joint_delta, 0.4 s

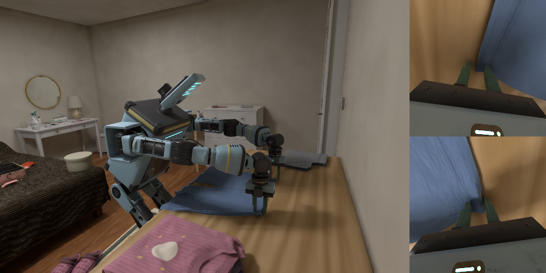R joints 122 9 -106 38 -78 80 117, 692 -162 803, 0 0 -100, 100 1 0, 30. L joints 119 12 -95 39 -88 84 118, 694 181 805, 1 1 -100, -100 -1 -1, 30. Torso joints 336. Base. Camera 881 -1020 1333, -44 87 -24, 90 44 -4

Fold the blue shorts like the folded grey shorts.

R504494502485502508492500 L505494502486502507492500 B500500500
